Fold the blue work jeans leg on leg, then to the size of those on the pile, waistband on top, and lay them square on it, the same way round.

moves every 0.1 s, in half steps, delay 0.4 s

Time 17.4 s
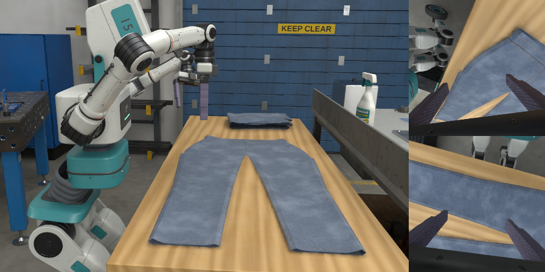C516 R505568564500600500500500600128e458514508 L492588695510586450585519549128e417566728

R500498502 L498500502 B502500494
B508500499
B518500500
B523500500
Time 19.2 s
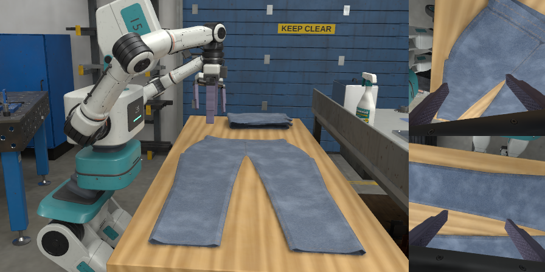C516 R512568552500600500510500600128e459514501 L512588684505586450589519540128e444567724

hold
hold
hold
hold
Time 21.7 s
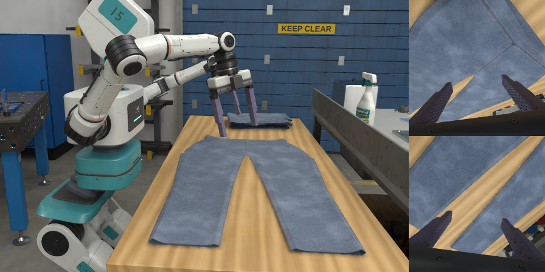C516 R534574533523597497585481550110e456516494 L537592684528586457571511569110e450566722

R541516464509534489497e512526481 L546510501501480494497
R540520462509534489500 L546510501501480494500
R540520462511532489496 L546510501501482494497
R543518464511532489500e513524485 L546510501501480494500
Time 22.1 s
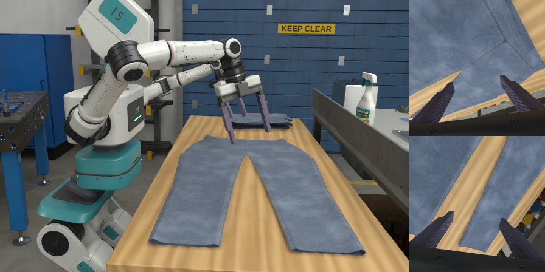C516 R542577525530595496593472525103e457519491 L547594684537585462561509579103e452565721

R542520462511532489497e515528484 L546512501502480496496
R542522462511532489500 L546512499500480496500
R542522462513532489497 L544512502499480494497e519490490
R541522464513532489500 L544512502501480494500e519492490
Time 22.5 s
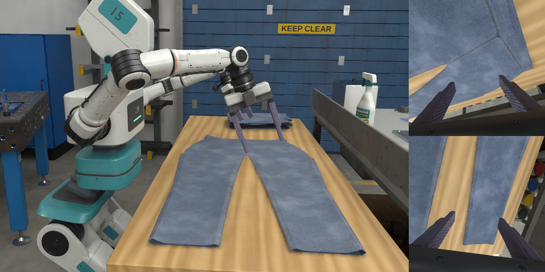C516 R551581517536593495593464498096e460524487 L557597684546583469549505587097e456565720

R540522462513532489497 L546510501501480494497e523494488
R540522462513532489500 L546514501501480494500e523498488
R540524462513532489496e513524493 L545512504501480494496
R541524464515532488500 L542512502501482494500
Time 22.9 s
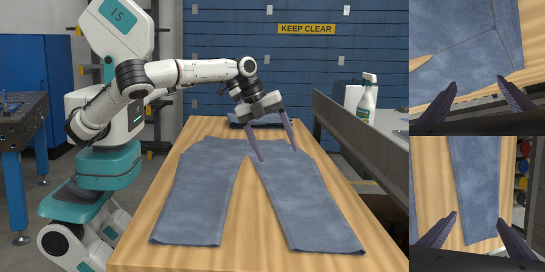C516 R560586509542591494587458472090e462529485 L567599685553582477535504593090e460564717

R541526464515530488497 L542512502502482496497
R539524464515530486500 L542512502500482496500
R537524466515530486500 L542512502499482494500
R537526466517530488500 L540512502501482494500
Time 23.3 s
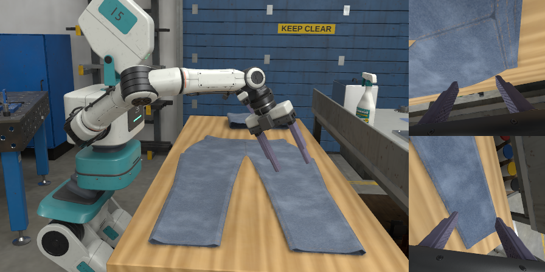C516 R569591500547588492573456448083e465533484 L577602685559580486521502598083e465563715

R537524466517530488495 L538512502502482496495
R535524468517530486500 L536514502502482496500
R533524471517528486497e511532493 L536512502502484496497
R533522471519528488500 L534510501502486496500
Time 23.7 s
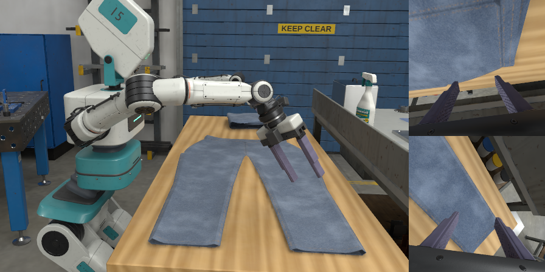C516 R578597493553584491555458428080e468538483 L586605685563578494508501600080e472563711

R533524469519528488500 L534510501500486496500
R531522473519528486500 L532510503500486496500
R530520475519528486496 L530510503502486496496
R528520475519528486500 L528510501502486496500
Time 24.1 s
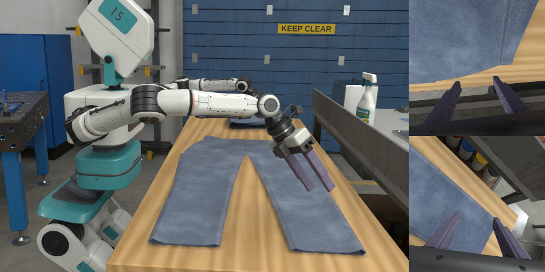C516 R585602486558581489533464413072e471544483 L594607686565576503495500600072e478563706

R526520477519526486500 L526510501502488496500e520494476
R524518479521526486500 L524508502500488496500e522498476
R520516480521526486497 L522506500500490496497e518500478
R520514482521526488500 L520508500500492498500e516502478
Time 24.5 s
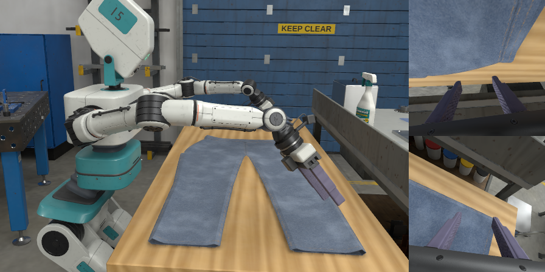C516 R592607480563576488510476403068e474550483 L601610686566574510485500599068e483564700

R517512484521524488500 L516506502502492498500
R511506491513514491500 L510504501
hold
hold
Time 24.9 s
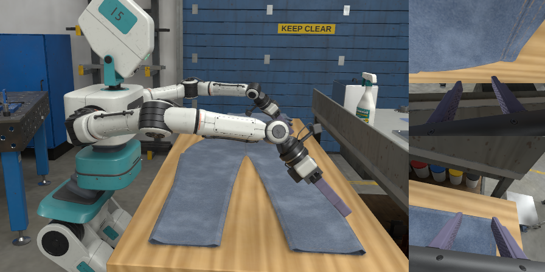C516 R597611475568572486489491401065e476554484 L606612686567572516477500597065e488563695

hold
R502506500 L500506500
R504514500 L500514500
R506522501 L498522500
R506524501 L498524500
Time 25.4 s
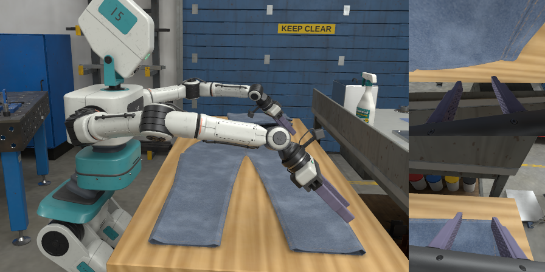C516 R599612473571569486480500402065e476556484 L608612687567572518474500596065e490564692

R506528501 L498528502
R508528499 L498530502
R508530501 L498530500
R508528501 L498530500
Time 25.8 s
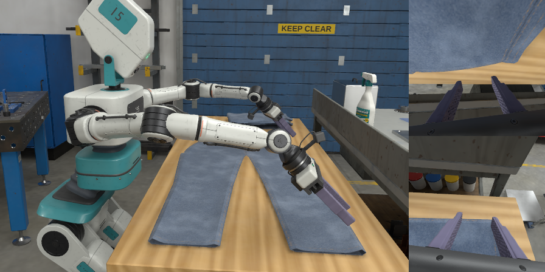C516 R600615473571569486480500402065e477558485 L608615686567572518474500596065e490565692

R508528501 L498528500
R508526499 L498524500
R506522501 L498520500
R504516500 L498516500
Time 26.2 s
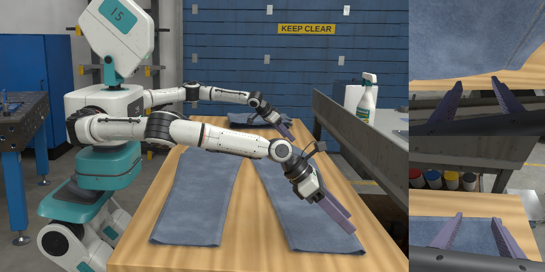C516 R601621474571569486480500402065e479562487 L608621687567572518474500596065e490568693

R502508500 L500510500
L500504500
L500500498
R500500500
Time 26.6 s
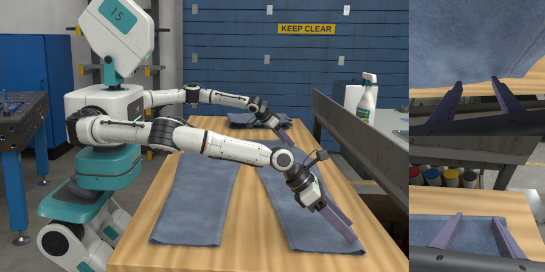C516 R603626474571569486480500402065e481566489 L607626687567572518474500596065e490570693

hold
R500504500 L500502500
R500506500 L500504500
L500504500
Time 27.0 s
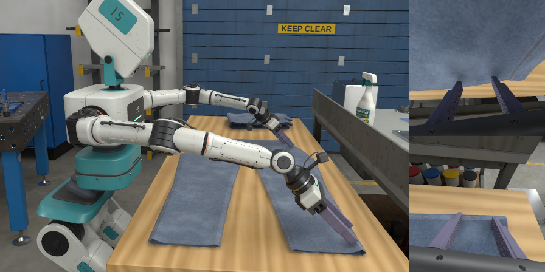C516 R603628474571569486480500402065e481567489 L607628687567572518474500596065e490570693

L500502500
hold
hold
R500504500 L500504500
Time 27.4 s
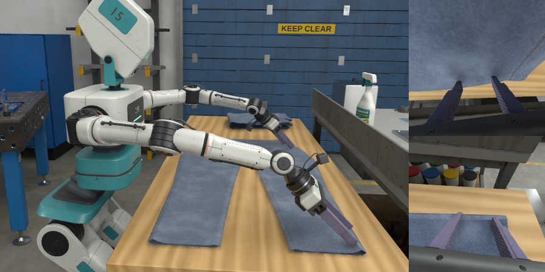C516 R603628474571569486480500402065e482567489 L607628687567572518474500596065e490571693

R500506500 L500506500
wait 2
R500504500 L500506500
R500508500 L500508500
hold
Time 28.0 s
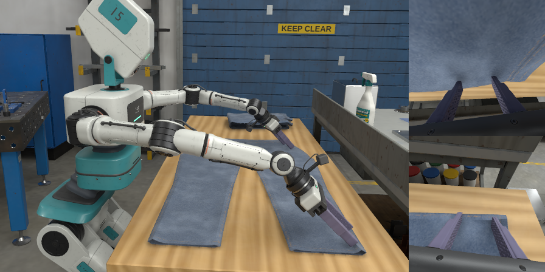C516 R603629474571569486480500402065e482568490 L607629687567572518474500596065e490571693

hold
R500506502500500502493 L500508498500500502493
R501506506500500502490 L502506496500500502490
R503506508500500502490 L501506494498500502490
R503504510500500502490 L502506496500500500490
R501504510 L501506494500500500500
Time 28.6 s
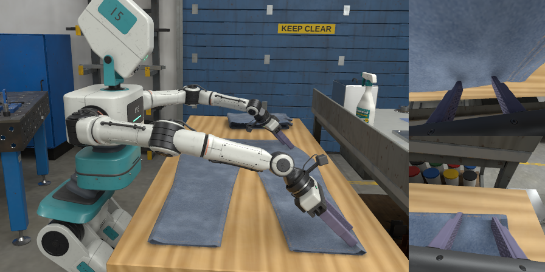C516 R603629474571569486480500402065e482568490 L607629687567571518474500596065e490571693

R501504506500500500490 L501506494500500502493
R503504506500500500490 L503506492
R501504506500500500490 L503506494500500500493
R501506508500500502490 L503506494
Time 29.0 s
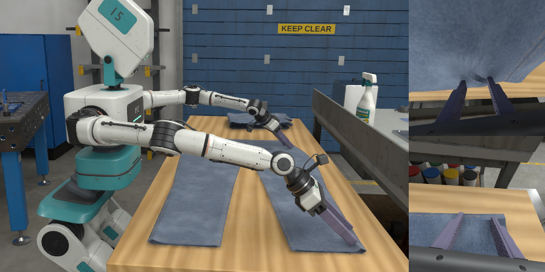C516 R603629475571569486480500402055e482568490 L607629686567572518474500596046e490571693

R501504506500502502490 L501506494498500502493
R503504508 L503506492
R503504506500500500493 L503506494500500500493
R501504506 L503506492
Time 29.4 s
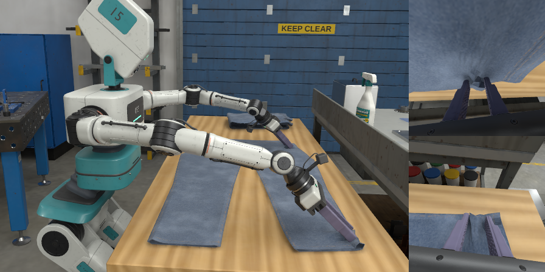C516 R604629476571569486481500402036e482568491 L608629685567572519473500596033e491571692

R501504506500500500494 L503506494500502500494
R503504506 L503506492
R503504506500500502495 L503506494500500502494
R503504508 L503506494
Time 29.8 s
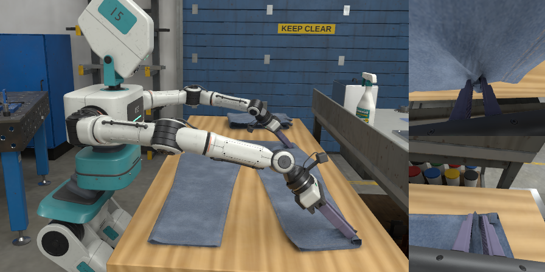C516 R604629478571569485480500402019e483567492 L608629684567572519473500596019e491571691

R503506506 L503506494500500500494
R503506508 L503506494500500500494
R501504508 L503506494498500500495
L502506496498500500495
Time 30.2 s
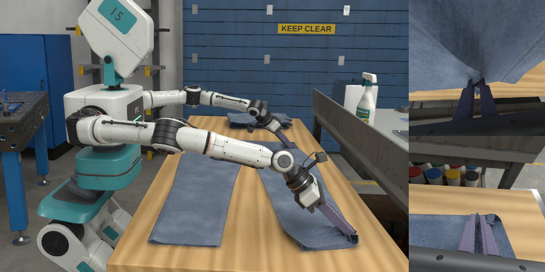C516 R604629479571569485480500402008e483567492 L608629682567572518474500596012e491571690

L502506496500500500495
R502506502
hold
L502506498
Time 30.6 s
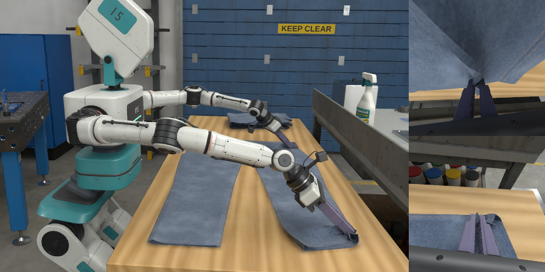C516 R604629480570569485480500402008e483567493 L608629682567572519473500596011e492571690

hold
R500502502 L502504498
R498492502 L500494498498502500500
R498478500500498500495 L498482496500504500500e495484507
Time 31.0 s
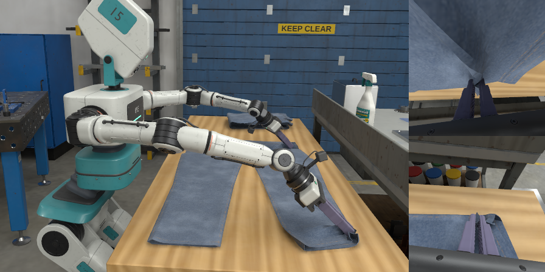C516 R604629480571569485480499402008e483567493 L608629681567571519473500596010e492571690

R496464500500498498500 L498472498500504498500
R492460501 L496466498500504498500
R490458501500498498500 L494464501500506498500
R486456501 L492462501500506498500
R482452500500498498500 L488458501500506498500
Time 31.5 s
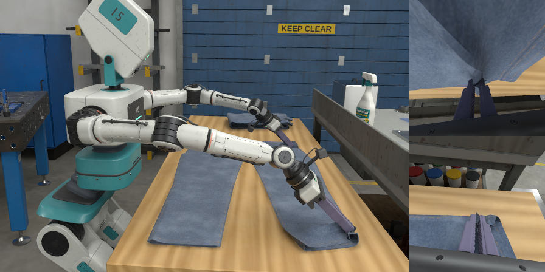C516 R604626481571569486481499402007e483565492 L608627681568571518475500597010e491570691

R478450500500498498500 L486458501502506496500
R472450501500498498500 L482458504502506496500
R468448501500498498500e464470465 L478456502502506496500
R464448502500498498500e460482460 L476456502500506498500
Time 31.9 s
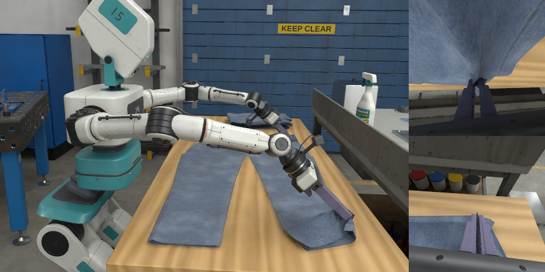C516 R601617481572568486482500402005e480559488 L607619681569570515479501598010e489567694

R460448502500498498500e458482460 L474456503500506498500
R456450502500498498500 L470458505502506496500
R452452503500498498500 L466458505502506496500
R450458501500498498500 L464462504502506498500
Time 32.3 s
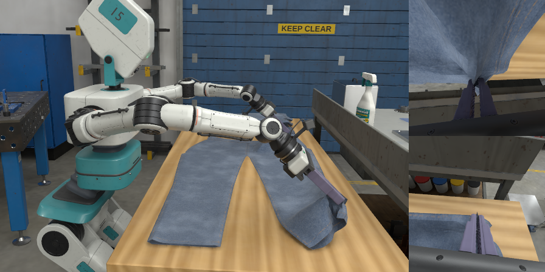C516 R595606482573567488483500401005e473551481 L602609681572568512483500599010e484564699

R448460501500498498500 L464464504500506498500
R446464501500498498500 L464466504500506496500
R446468501500498498500 L464470506502506496500
R448472501500498500500 L464474506502506498500
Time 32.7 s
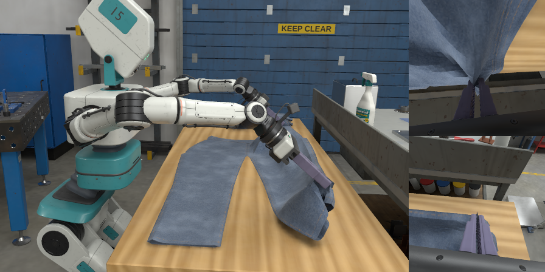C516 R585595483575565489485500401005e463546473 L596600682574566509488500599010e478562705

R450476503498498500500 L466476505500506498500
R454480503498498498500e460496482 L468480503500504498500e470496517
R458482502 L470484503500504498500
R462486500500498500500 L474486503
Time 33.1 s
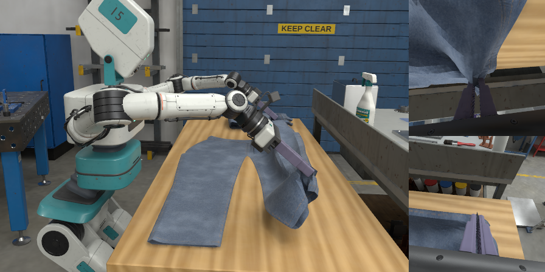C516 R574588483576564490487501401005e452544466 L588594682576565505493500600010e471561711

R468490501500498500500 L478490504500502498500
R482494500 L486494503
hold
hold
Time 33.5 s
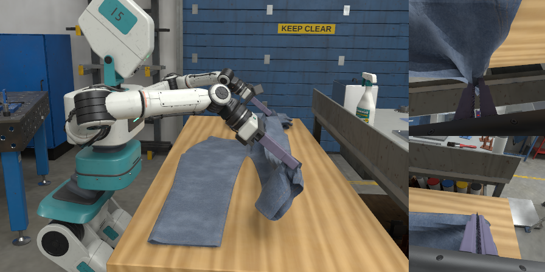C516 R564583484577563491488500401005e444544462 L581590683577563502497500600010e464561715

hold
hold
hold
hold
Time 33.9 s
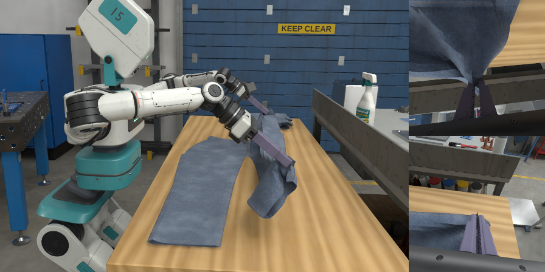C516 R561582484577563491489500401005e440545460 L579589683578563502497501600010e461562717

B497500500
B487500500
B472500500
B457500500
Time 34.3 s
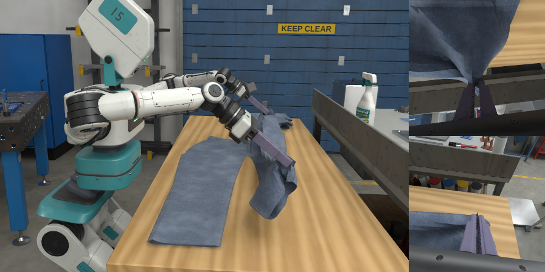C516 R561583484577563491489500401005e440545460 L579589683578563502497501600010e461562717

B447500500
B444500500
B446500500
B452500499
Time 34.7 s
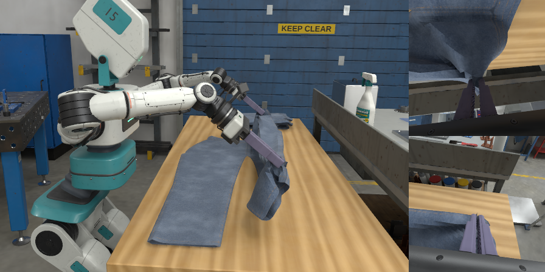C516 R553583485577563491489500401005e434545461 L571589684578563502497501600010e456562717

B463500499
B477500500
hold
hold
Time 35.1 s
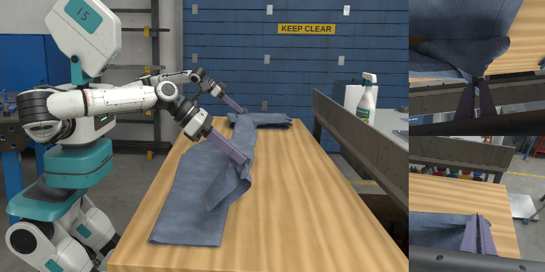C516 R529582487577563491489500401005e411545463 L547589686578563502497501600010e432562720

hold
hold
hold
hold
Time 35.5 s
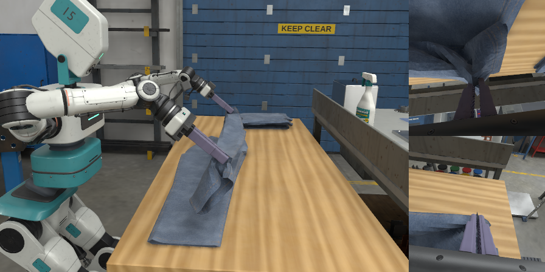C516 R520582488577563491489500401005e399545464 L538589687578563502497501600010e421562721

R500500500 L500500500
hold
hold
hold
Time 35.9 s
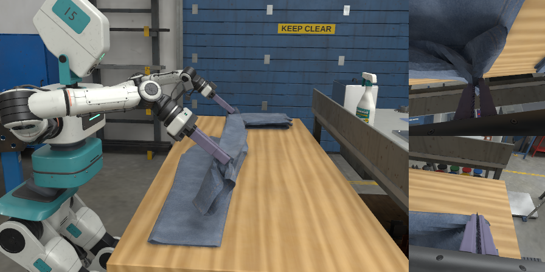C516 R521583488577563491489500401005e400545464 L539589687578563502497501600010e422562721

hold
hold
hold
hold
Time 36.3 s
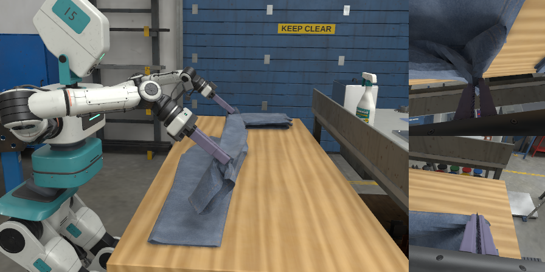C516 R521583488577563491489500401005e400545464 L539589687578563502497501600010e422562721

hold
hold
hold
hold
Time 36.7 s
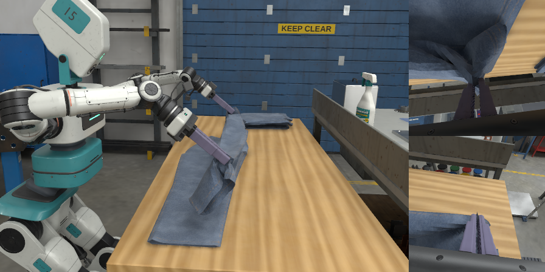C516 R521583488577563491489500401005e400545464 L539589687578563502497501600010e422562721

hold
hold
hold
hold
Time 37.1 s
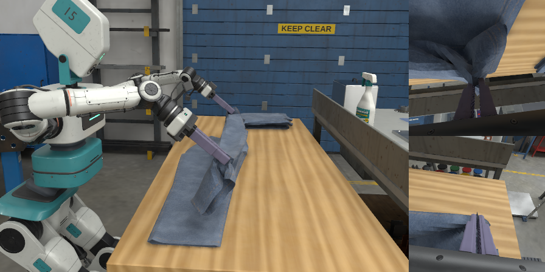C516 R521583488577563491489500401005e400545464 L539589687578563502497501600010e422562721

hold
hold
hold
hold
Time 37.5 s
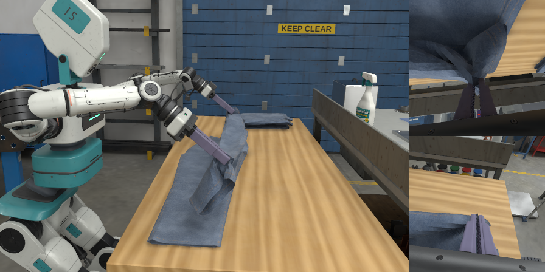C516 R521583488577563491489500401005e400545464 L539589687578563502497501600010e422562721

hold
hold
hold
hold
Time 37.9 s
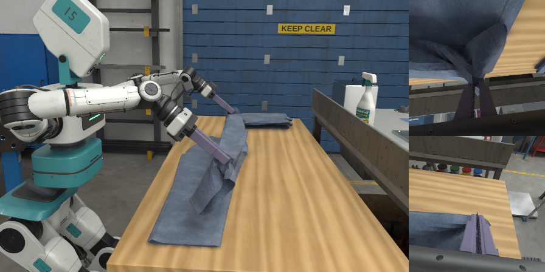C516 R521583488577563491489500401005e400545464 L539589687578563502497501600010e422562721

hold
hold
hold
hold
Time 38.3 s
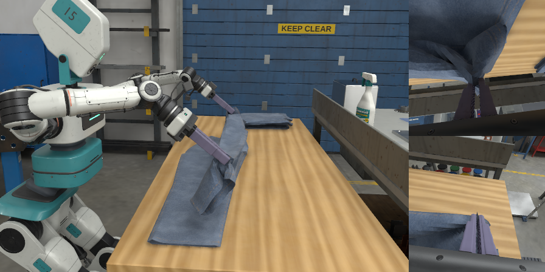C516 R521583488577563491489500401005e400545464 L539589687578563502497501600010e422562721

hold
hold
hold
hold
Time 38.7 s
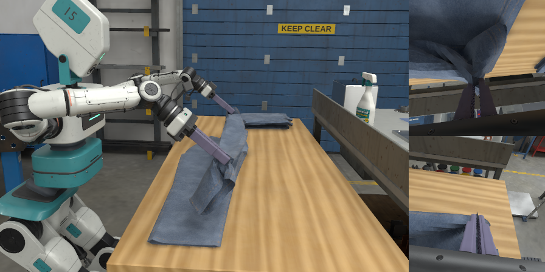C516 R521583488577563491489500401005e400545464 L539589687578563502497501600010e422562721

hold
hold
hold
hold
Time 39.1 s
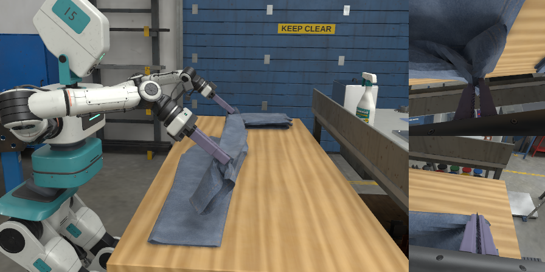C516 R521583488577563491489500401005e400545464 L539589687578563502497501600010e422562721

R498500500
R492502501500500498500 L494502503500502500500
R484506502500498496500e485520487 L490504503502504498500
R476508500500498496500e480530482 L486506503502506496500
R474510501500498496500 L484510504502508496500
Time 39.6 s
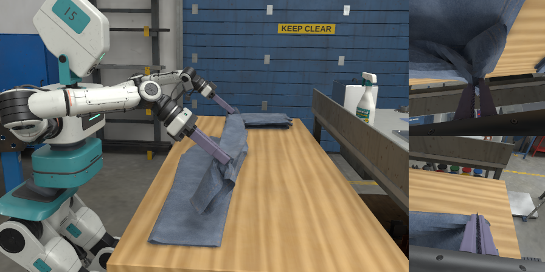C516 R521583488577563491489500401005e400545464 L539589687578563502497501600010e422562721

R472512501499498494500 L482512504500508496500
R468516503499498492500 L482514504500508496500
R466518501499498492500 L482514504500508496500
R466520501499498492500 L481514506500508496500
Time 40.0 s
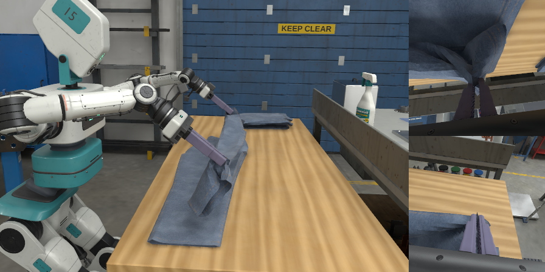C516 R518584489579561492490500401005e397548462 L537590687579562500500500600010e419563722

R466520501499498492500 L481516506500508496500
R466522501499498492500 L481518506500508496500
R466524501499498490500 L480518504500508496500
R466524503499498490500 L480518504499508494500
